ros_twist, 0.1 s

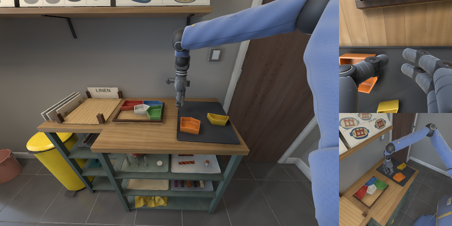R 779 -203 91, -7 3 -100, 93 -35 -7, 24, tips 0 -24 176, 15 22 178, -15 22 178. Base. Head -11 34. Camera 143 -21 478, 81 -15 -56, -19 -98 0

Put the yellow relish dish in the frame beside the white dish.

twist: {linear: {x: -0.105, y: -0.199, z: 0.002}, angular: {x: -0.03, y: 0.01, z: -0.15}}
gripper: {position: 0.024}
thumb: {thumb_x: 0.000, thumb_y: 0.000, thumb_z: 0.000}
index: {index_x: 0.000, index_y: 0.000, index_z: 0.000}
middle: {middle_x: 0.000, middle_y: 0.000, middle_z: 0.000}
cmd_vel: {linear: {x: 0.000, y: 0.000}, angular: {z: 0.00}}
head: {pan: 0.00, tilt: 0.00}
